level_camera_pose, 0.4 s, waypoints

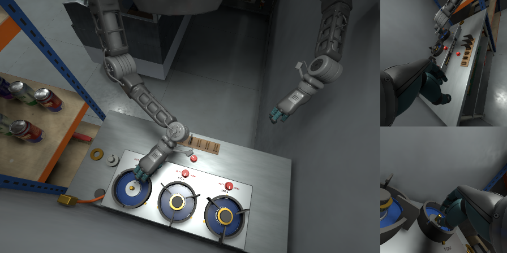R -138 756 121, -35 87 -34, -61 -49 -63, 18, tips 15 30 124, 21 63 125, 4 64 125, -13 64 121. L 388 661 350, 11 99 -13, 82 -2 57, 36, tips 15 -22 124, 24 -72 126, 7 -72 126, -10 -40 66. Base. Camera 917, 4 91 41, 100 -4 0
R466689280465587466439451437018t500500500i500500500m500500500r500500500 L597665338511599487582498557036t500500500i500500500m500500500r500500500 B500500500

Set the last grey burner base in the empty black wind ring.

R466688280465587466439451437018 L597665337511599487582498557035t500501500
